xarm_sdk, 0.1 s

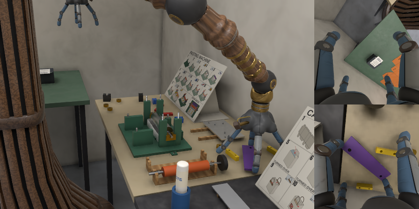R 719 -469 27, 0 0 -100, 49 87 0, 174, tips 0 -97 179, 124 0 174, 0 97 179, -120 0 175. L 205 660 383, 0 0 -100, 0 -100 0, 195, tips 0 110 179, 110 0 179, 0 -110 179, -110 0 179. Base. Camera 51 -1338 605, 30 89 -35, 95 -31 2
right.set_servo_cartesian([719.4, -468.8, 27.0, 179.9, 0.2, 150.8])
right.set_gripper_position(758)
right.move_thumb(0.0, -97.2, 178.5)
right.move_index(124.2, 0.3, 174.0)
right.move_middle(-0.3, 96.6, 179.0)
right.move_ring(-120.4, -0.2, 175.0)
left.set_servo_cartesian([204.5, 659.5, 383.2, 179.9, 0.2, 0.0])
left.set_gripper_position(850)
left.move_thumb(0.0, 109.7, 178.9)
left.move_index(109.7, 0.0, 178.9)
left.move_middle(0.0, -109.8, 178.8)
left.move_ring(-109.8, 0.0, 178.8)
base.move(0.0, 0.0, 0.0)

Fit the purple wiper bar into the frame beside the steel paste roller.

right.set_servo_cartesian([718.8, -468.8, 29.4, 179.8, 0.1, 150.7])
right.set_gripper_position(693)
right.move_thumb(0.0, -84.4, 180.2)
right.move_index(129.8, 0.3, 170.2)
right.move_middle(0.8, 77.6, 181.0)
right.move_ring(-116.3, -0.2, 176.6)
left.set_servo_cartesian([203.9, 659.8, 383.0, 179.9, 0.2, 0.0])
base.move(0.0, 0.1, 0.0)
